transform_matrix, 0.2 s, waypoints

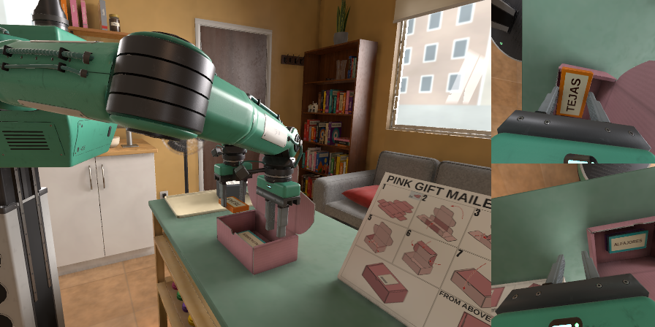R 601 -168 145, -2 -2 -100, -43 90 -1, 34. L 509 56 136, -1 1 -100, 90 44 0, 55. Base. Camera 476 -792 436, 8 98 -21, 100 -8 1
right matrix: -0.904 -0.427 -0.016 0.601 -0.427 0.904 -0.016 -0.168 0.021 -0.008 -1.000 0.145; gripper: 0.034
left matrix: -0.444 0.896 -0.005 0.509 0.896 0.444 0.007 0.056 0.009 -0.001 -1.000 0.136; gripper: 0.055
base: 0.000 0.000 0.000

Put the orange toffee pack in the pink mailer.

right matrix: -0.904 -0.427 -0.015 0.601 -0.427 0.904 -0.017 -0.168 0.021 -0.009 -1.000 0.145
left matrix: -0.433 0.901 0.003 0.541 0.901 0.433 0.000 0.009 -0.001 0.002 -1.000 0.119; gripper: 0.052
